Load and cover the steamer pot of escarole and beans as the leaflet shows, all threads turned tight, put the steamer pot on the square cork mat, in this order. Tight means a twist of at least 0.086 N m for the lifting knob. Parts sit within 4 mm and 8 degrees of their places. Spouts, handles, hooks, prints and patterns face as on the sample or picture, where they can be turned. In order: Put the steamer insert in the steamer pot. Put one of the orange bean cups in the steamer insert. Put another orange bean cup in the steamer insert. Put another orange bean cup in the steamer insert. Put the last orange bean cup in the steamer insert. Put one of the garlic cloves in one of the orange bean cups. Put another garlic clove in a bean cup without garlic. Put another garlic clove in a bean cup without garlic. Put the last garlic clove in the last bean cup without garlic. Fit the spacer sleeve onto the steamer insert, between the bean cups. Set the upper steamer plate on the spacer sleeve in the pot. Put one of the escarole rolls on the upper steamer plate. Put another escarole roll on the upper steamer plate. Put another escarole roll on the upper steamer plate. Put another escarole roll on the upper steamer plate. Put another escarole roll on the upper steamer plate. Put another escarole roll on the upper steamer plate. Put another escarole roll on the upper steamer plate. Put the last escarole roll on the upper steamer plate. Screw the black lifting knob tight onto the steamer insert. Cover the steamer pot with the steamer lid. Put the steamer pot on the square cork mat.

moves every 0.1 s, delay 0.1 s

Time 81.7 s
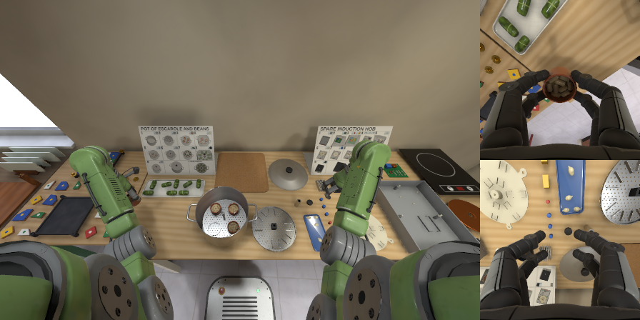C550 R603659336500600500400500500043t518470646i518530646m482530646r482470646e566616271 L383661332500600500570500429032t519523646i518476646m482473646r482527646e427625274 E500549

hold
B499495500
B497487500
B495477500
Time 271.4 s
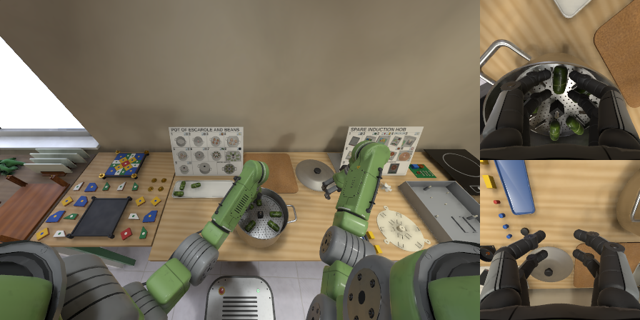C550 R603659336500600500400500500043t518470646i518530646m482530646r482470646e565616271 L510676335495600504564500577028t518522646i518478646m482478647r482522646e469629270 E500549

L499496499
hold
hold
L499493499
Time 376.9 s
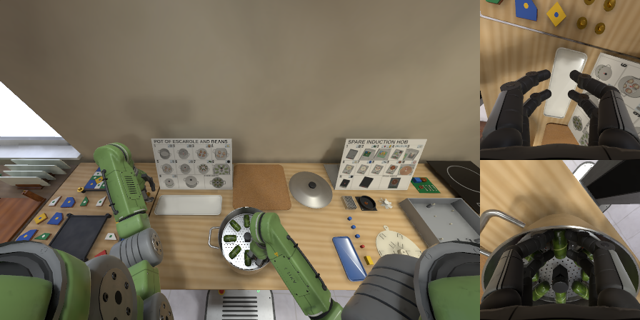C550 R521680284505600495430500428015t519484646i518515646m482518646r482482647e562628225 L399661336500600500480500598029t519522646i518477646m482478646r482522646e435620272 E500549

R500499499t500498500i500502500m500502500r500498500
Rt500497500i500503500m500502500r500498500
Rt500497500i500503500m500503500r500497500
Rt500496500i500504500r500497500
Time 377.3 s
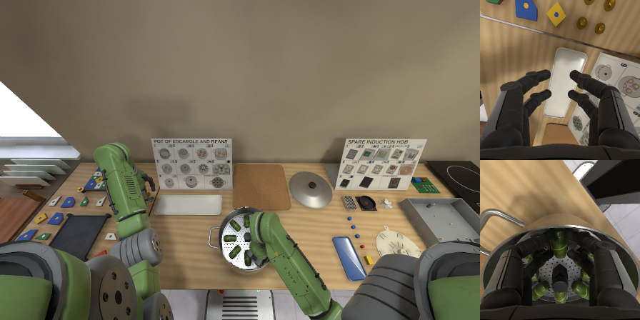C550 R521680284505600495430500428020t519482646i518517646m482520646r482480647e562628225 L399661336500600500480500598029t519522646i518477646m482478646r482522646e435620272 E500549

Ri500504501
Rt500498501
R500497499t500499501
R500494499i500501500
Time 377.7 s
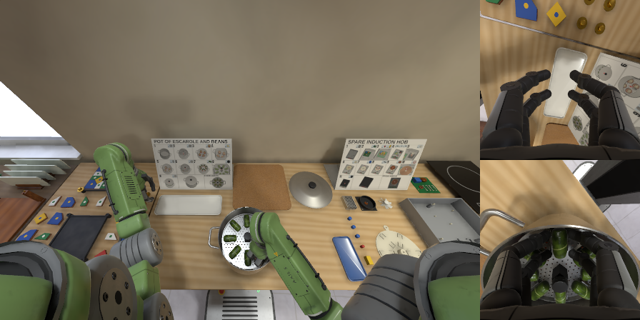C550 R521680284505600495430500428027t519478647i518521647m482522646r482478647e562628225 L399661336500600500480500598029t519522646i518477646m482478646r482522646e435620272 E500549

R501491499i500501500
R501488499
R501489499
R500492499
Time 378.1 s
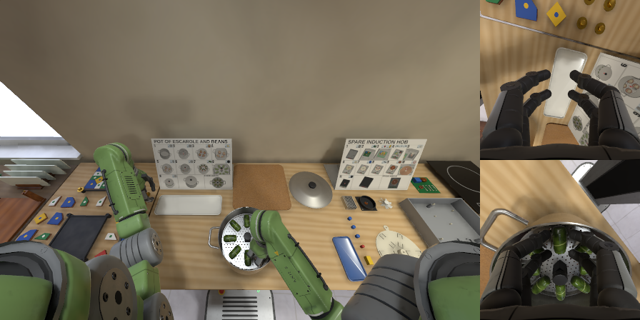C550 R521675284505600495430500428028t519478647i518522647m482522646r482478647e562626225 L399661336500600500480500598029t519522646i518477646m482478646r482522646e435620272 E500549

R500496498
hold
hold
hold
R501495500
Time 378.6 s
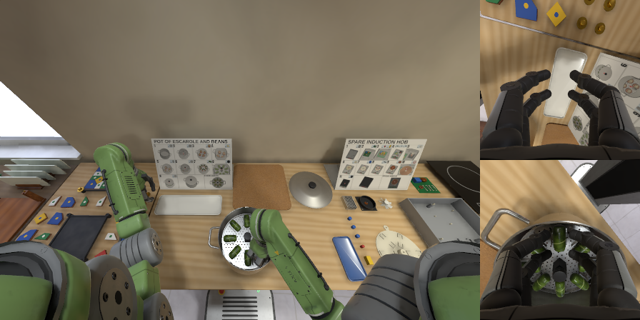C550 R521674284505600495430500428028t519478647i518522647m482522646r482478647e562626225 L399661336500600500480500598029t519522646i518477646m482478646r482522646e435620272 E500549

R502490501500497500500
R503492506500489500500e496499503 Le500499500
R505495511500480500500e493500504
R507497517501471500500e491500506
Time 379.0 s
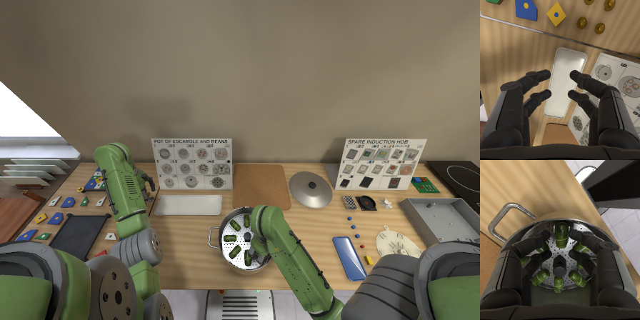C550 R522671288506600496448500415028t519478647i518522647m482522646r482478647e560625227 L399661336500600500480500598029t519522646i518477646m482478646r482522646e435620272 E500549

R508499520501464500500e491499506
R509500520500465500500e491499507
R508501517500470500500e492502507
R505508511501479499500
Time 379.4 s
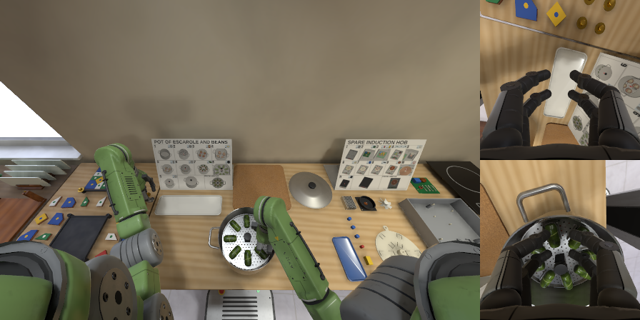C550 R525672296506600499489499401028t519478647i518522647m482522646r482478647e556625230 L399662336500600500480500598029t519522646i518477646m482478646r482522646e435620271 E500549

R503515505501489499500
R502516501500495500500
R501514500
R500511499
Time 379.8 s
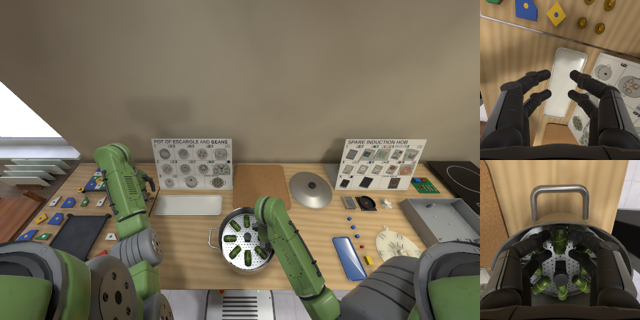C550 R526678297507600499500499400028t519478647i518522647m482522646r482478647e556628230 L399661336500600500480500598029t519522646i518477646m482478646r482522646e435620271 E500549

R500508499t500503500i500497500m500498500r500503500
Rt500505500i500495500m500495500r500505500
Rr500505500
Rt500503499i500496499m500496499r500505499
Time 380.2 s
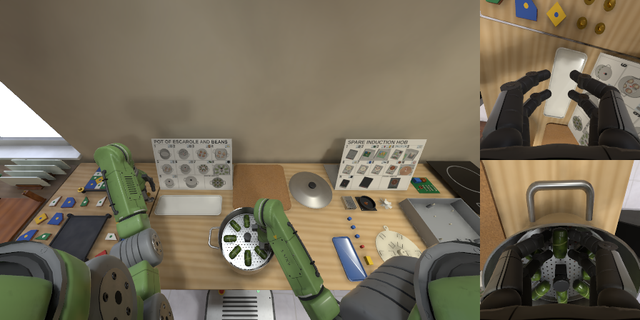C550 R526681298507600500500500400020t519482647i518519647m482519647r482481647e556629230 L399661336500600500480500598029t519522646i518477646m482478646r482522646e435620271 E500549

Rt500504498i500494498m500494498r500507497
R501499498t499500500i500499500m500498500r500502499
Rt500499501m500498500r500502500
Rt500501500i500498500m500496499r500504499
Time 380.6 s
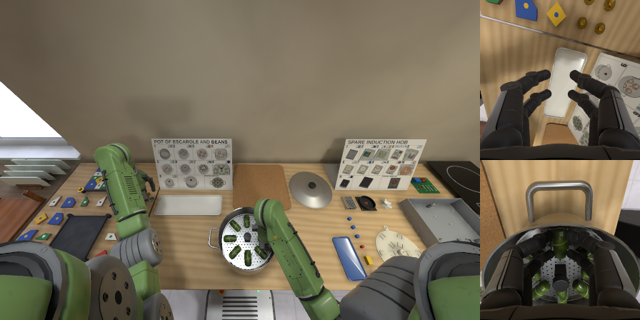C550 R526680297507600500500500400017t518483647i518516646m482519647r482481647e556629229 L399661336500600500480500598029t519522646i518477646m482478646r482522646e435620271 E500549

R501500498t500503499i500495499m500493498r500507498
Rt500501499i500498499m500496498r500504498
Rt500496500i500504500m500501499r500499499
Rt500493501i500507501m500504500r500495500
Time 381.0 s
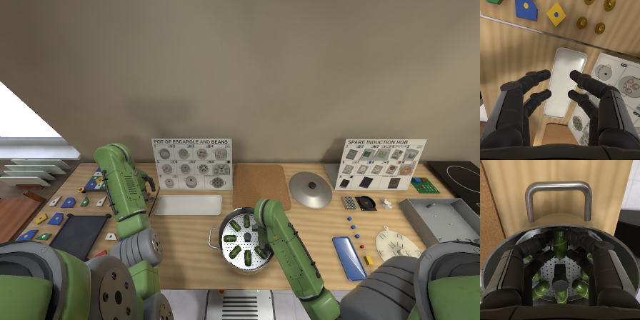C550 R526680297507600500500500400016t518483646i518515646m482518646r482482646e556629229 L399661336500600500480500598029t519522646i518477646m482478646r482522646e435620271 E500549

R501500499i500507501m500505501
Rm500504501
Rm500502500
R500497499
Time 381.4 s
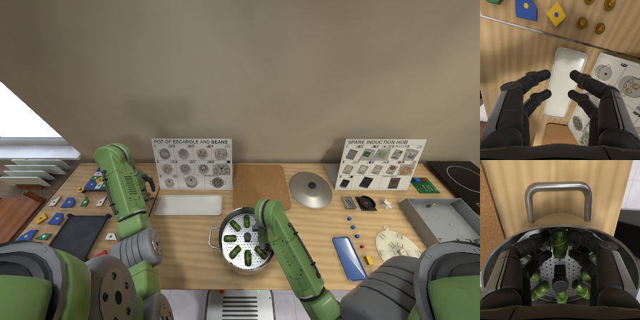C550 R526680297507600500500500400028t518478647i518522647m482523647r482478646e556629229 L399661336500600500480500598029t519522646i518477646m482478646r482522646e435620271 E500549

R500494499
R501490499
R501488499
R501489498
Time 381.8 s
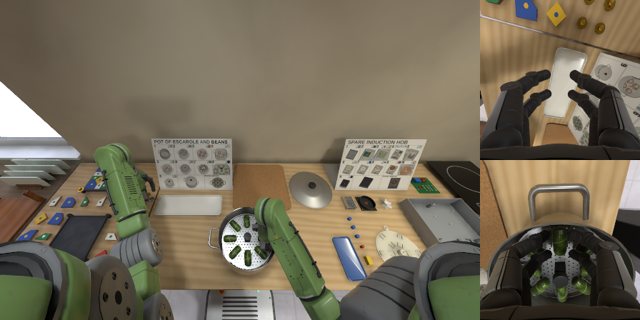C550 R526676297507600500500500400028t518478647i518522647m482523646r482478646e556628229 L399661336500600500480500598029t519522646i518477646m482478646r482522646e435620271 E500549

R500492499
R500496499
hold
R501499499
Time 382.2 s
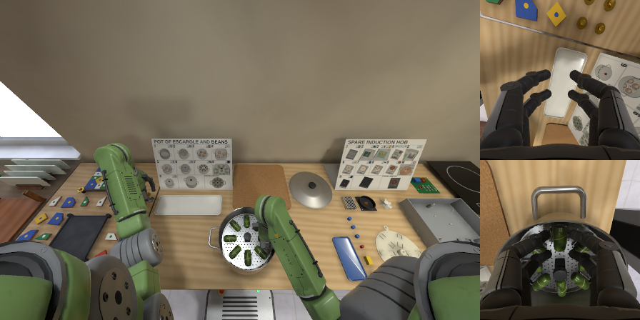C550 R526675297507600500500500400028t518478647i518522647m482523646r482478646e556627230 L399661336500600500480500598029t519522646i518477646m482478646r482522646e435620271 E500549

hold
hold
R501495499
R500490499t500497500i500503500m500502500r500497500
R498483499501500501500t500492500i500508500m500508500r500492500
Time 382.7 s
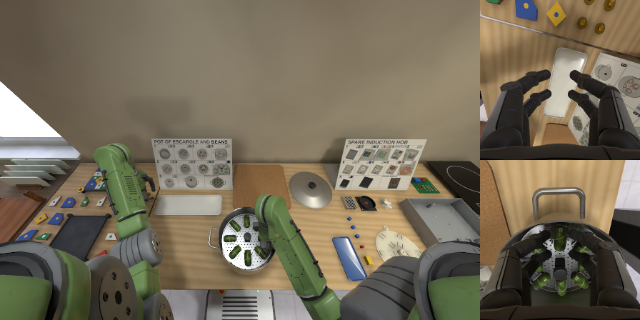C550 R526672297507600500500500400029t518477647i518522647m482523646r482477646e556626230 L399661336500600500480500598029t519522646i518477646m482478646r482522646e435620271 E500549

R496477499501500502500i500508500
R491476498500500503500
R487478498500500504500
R488484499500500504500e497497506
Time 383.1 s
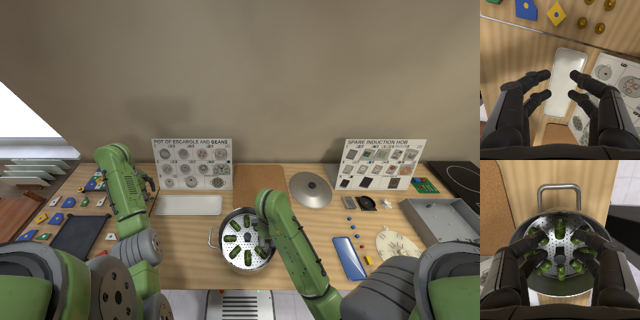C550 R521662297502600501500501400044t518470647i518530647m482530646r482470646e556622231 L399661336500600500480500598029t519522646i518477646m482478646r482522646e435620271 E500549

R492490499500500503500e498501505
Re499501503
hold
hold
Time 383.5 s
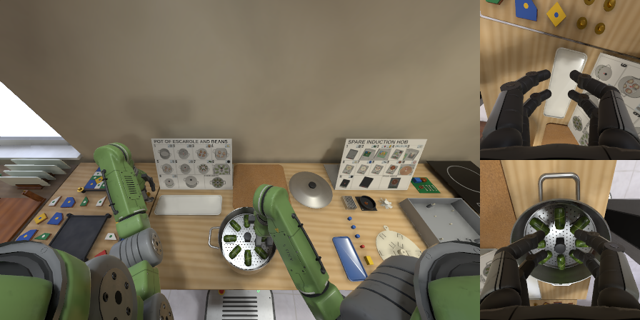C550 R520660297500600501500501400045t518470647i518530647m482530646r482470646e555621232 L399661336500600500480500598029t519522646i518477646m482478646r482522646e435620271 E500549

R504500504500499500500t500496500i500504500m500504500r500496500
R508501511500497500500
R515502523500495500500m500503500
R521502533500493500500e487503520 Le500499500
